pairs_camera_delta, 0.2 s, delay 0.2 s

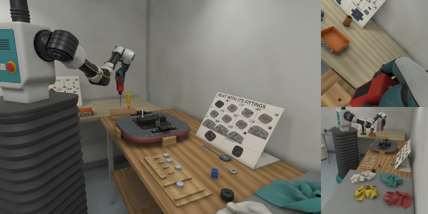R -294 -175 1473, -4 97 24, -60 -22 77, 36, tips 16 21 124, 20 72 125, 4 72 125, -13 67 122, -27 68 109. Base. Camera 473, 2 -97 -26

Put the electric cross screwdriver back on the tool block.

position x=-25 y=+5 z=+8 rotation rx=+0.4 ry=-0.5 rz=+0.1 grip=-15 thumb thumb_x=+0 thumb_y=+34 thumb_z=-12 index index_x=+0 index_y=-22 index_z=-6 middle middle_x=+1 middle_y=-11 middle_z=-3 ring ring_x=+1 ring_y=-5 ring_z=-2 little little_x=+0 little_y=+0 little_z=+0
